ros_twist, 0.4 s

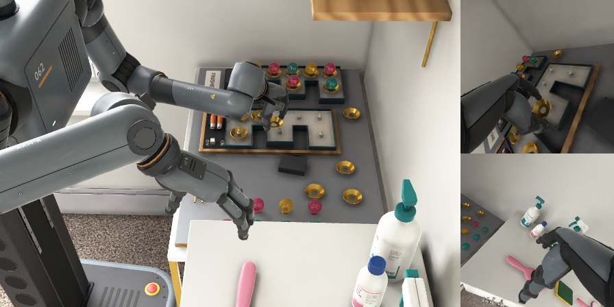R 449 -240 1163, -1 -1 -100, 100 1 -1, 96, tips 17 -13 122, 29 106 123, 6 107 125, -18 107 121. L 504 314 863, 0 0 -100, -42 -91 0, 27, tips 17 -16 124, 26 -74 125, 6 -44 73, -13 -40 65. Camera 586 -766 1850, -13 68 -72, 99 15 -3

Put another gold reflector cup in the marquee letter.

right_twist: {linear: {x: 0.000, y: 0.000, z: 0.000}, angular: {x: 0.00, y: 0.00, z: 0.00}}
right_gripper: {position: 0.096}
right_thumb: {thumb_x: 0.000, thumb_y: 0.000, thumb_z: 0.000}
right_index: {index_x: 0.000, index_y: 0.000, index_z: 0.000}
right_middle: {middle_x: 0.000, middle_y: 0.000, middle_z: 0.000}
right_ring: {ring_x: 0.000, ring_y: 0.000, ring_z: 0.000}
left_twist: {linear: {x: 0.006, y: 0.039, z: -0.016}, angular: {x: 0.00, y: 0.01, z: 0.02}}
left_gripper: {position: 0.023}
left_thumb: {thumb_x: 0.000, thumb_y: 0.000, thumb_z: 0.000}
left_index: {index_x: 0.000, index_y: 0.000, index_z: 0.000}
left_middle: {middle_x: 0.000, middle_y: 0.000, middle_z: 0.000}
left_ring: {ring_x: 0.000, ring_y: 0.000, ring_z: 0.000}
